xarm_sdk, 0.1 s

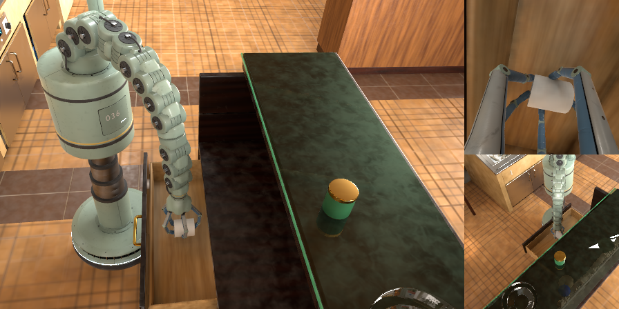R 460 -23 623, 0 0 -100, 99 14 0, 71, tips 0 -32 190, 33 -11 191, 32 43 190, -23 32 191, -29 -9 190. Camera 1088 -675 1885, -39 61 -69, 80 60 7
arm.set_servo_cartesian([460.5, -22.9, 622.9, -179.8, 0.1, 97.9])
arm.set_gripper_position(333)
arm.move_thumb(0.0, -32.2, 189.9)
arm.move_index(32.9, -10.7, 190.7)
arm.move_middle(31.6, 43.5, 190.3)
arm.move_ring(-23.4, 32.2, 190.7)
arm.move_little(-28.7, -9.3, 189.9)

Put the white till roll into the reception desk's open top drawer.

arm.set_servo_cartesian([460.5, -22.8, 605.9, -179.9, 0.1, 97.8])
arm.set_gripper_position(264)
arm.move_thumb(1.0, -7.2, 181.7)
arm.move_index(-25.1, 19.3, 154.7)
arm.move_middle(-7.4, -6.5, 168.3)
arm.move_ring(24.6, -13.8, 158.7)
arm.move_little(13.3, 14.7, 168.0)
